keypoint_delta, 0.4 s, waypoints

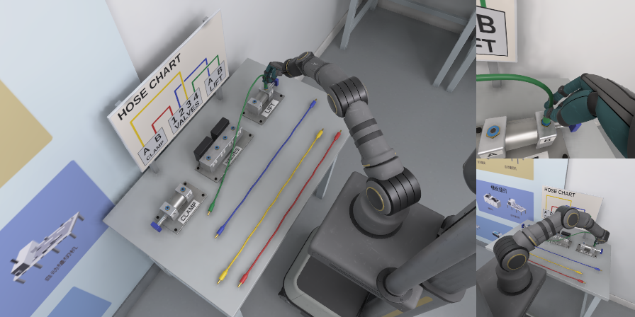R 40 1054 954, -48 86 -14, -30 -2 95, 0, tips 14 35 104, 20 45 105, 0 48 106. Base. Camera 1152, -6 86 50, 100 7 0

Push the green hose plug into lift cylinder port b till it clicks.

R499516499502500498502500498t502525488i497488494m504485492 B500500500
